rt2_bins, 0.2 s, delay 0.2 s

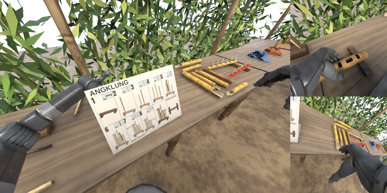R 452 -425 255, 0 0 -100, 100 0 0, 96, tips 15 -12 123, 21 106 124, 4 106 125, -13 107 122, -28 104 102. L 647 218 39, 1 -57 -82, -94 -29 19, 55, tips 15 -12 124, 21 -83 126, 4 -82 125, -12 -82 122, -27 -86 109. Base. Camera 167 5 485, 73 5 -68, 6 -100 -1

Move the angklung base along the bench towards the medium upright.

0 128 128 128 128 128 128 0 128 128 128 128 128 128 128 128 128 128 128 128 128 128 128 128 128 128 128 128 128 143 128 126 128 128 131 128 128 131 128 128 131 128 128 131 128 128 128 128
